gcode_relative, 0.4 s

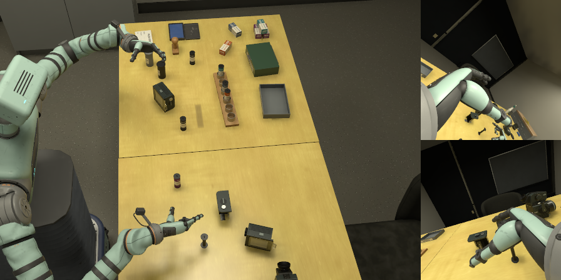R 597 -205 898, 46 79 -40, 89 -43 15, 61, tips 13 -11 103, 13 89 104, 5 36 63. L 511 232 1161, 4 -99 16, -100 -3 3, 81, tips 13 10 103, 18 -89 104, 3 -89 105. Camera 565 -933 2258, 8 59 -80, 99 -11 2

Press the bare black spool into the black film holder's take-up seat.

T1 G91 G1 X1.9 Y-66.6 Z-63.5 A-3.4 B9.4 C-17.0 S60.7
